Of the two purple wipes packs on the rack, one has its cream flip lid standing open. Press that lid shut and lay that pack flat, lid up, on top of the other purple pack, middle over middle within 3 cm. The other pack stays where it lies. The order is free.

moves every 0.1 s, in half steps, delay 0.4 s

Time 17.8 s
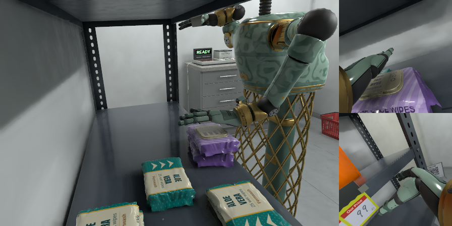C520 R519490473426528439436500577081t513490603i518589604m503590605e561449525 L517566391435572525573550546025t547413562i522380581m504371586e581499377

hold
hold
hold
hold
hold
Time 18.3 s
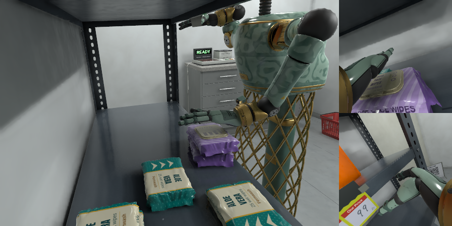C520 R520489473426528438436500577081t513490603i518589604m503590605e561449526 L517566391435572525573550546025t547413562i522380581m504371586e581499377

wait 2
L511474499
L522450495500500497500
L540442489501500496500
L555446483502500494500
L569454479502500491500
L578460474502500491500e501424534
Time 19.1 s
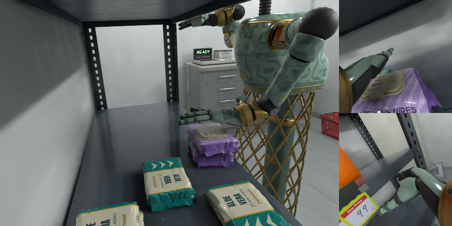C520 R519490473426528438436500577081t513490603i518589604m503590605e561449526 L519562390435572525573550546025t547413562i522380581m504371586e586494376

L577470472502500491500e478438536
L569478476502500491500e470460530
L551486485e469480519
L533494491501502496500
L518498497
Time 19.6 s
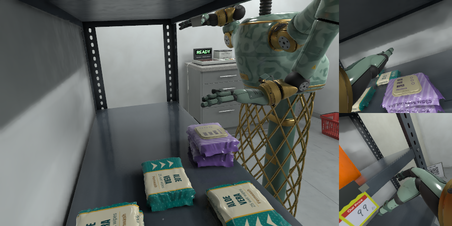C520 R520489473426528439436500577081t513490603i518589604m503590605e561450526 L537550384440576527577544547025t547413562i522380581m504371586e591475383

L507498501500500500500
hold
hold
hold
hold
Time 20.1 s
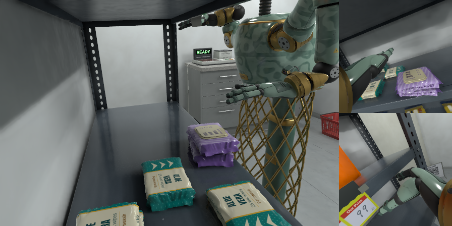C520 R520490473426528439436500577081t513490603i518589604m503590605e561450526 L547547380444578528579540548025t547413562i522380581m504371586e588472386

hold
L502500504
hold
hold
hold
